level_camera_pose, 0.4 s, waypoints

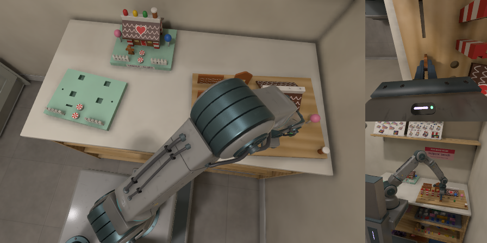R 302 739 195, 0 100 0, 5 0 100, 7. Base. Camera 797, 0 94 34, 100 0 0
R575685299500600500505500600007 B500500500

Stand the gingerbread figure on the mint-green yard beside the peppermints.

R574677299500600500505500600000
